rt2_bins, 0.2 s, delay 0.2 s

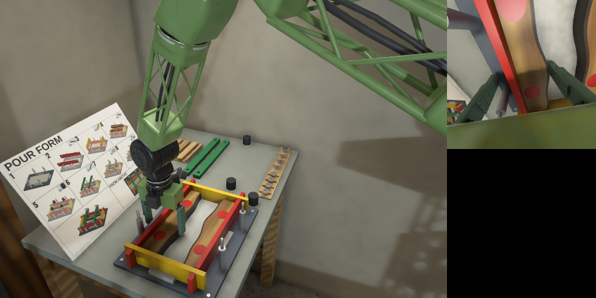R 898 182 42, 0 0 -100, -90 -44 0, 98. Base. Camera 308 463 663, 66 -55 -51, -65 -76 0

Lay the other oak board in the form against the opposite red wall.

0 128 127 146 128 128 128 15 128 128 128
